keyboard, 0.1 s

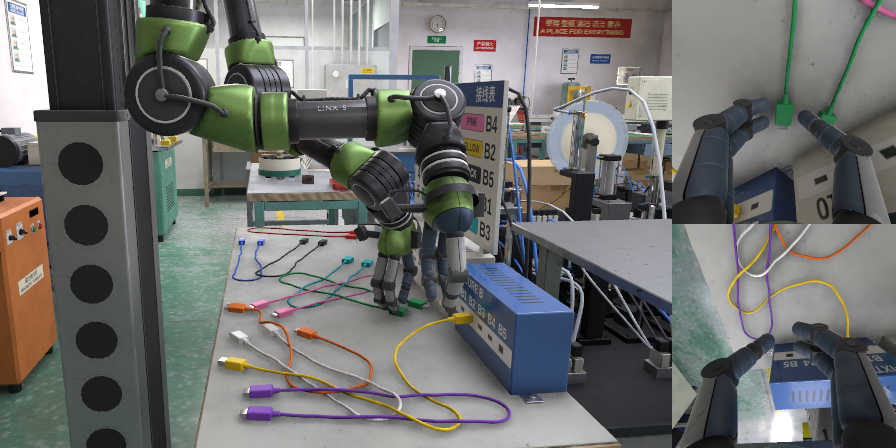R 142 248 705, 1 100 0, -13 0 99, 19, tips 0 -19 146, 12 17 147, -12 17 146. L 110 355 975, -1 100 0, 58 0 82, 31, tips 0 24 146, 12 -23 146, -12 -23 146. Base. Camera 383, 0 22 98, 100 0 0

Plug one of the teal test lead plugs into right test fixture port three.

R> x1 L> f2
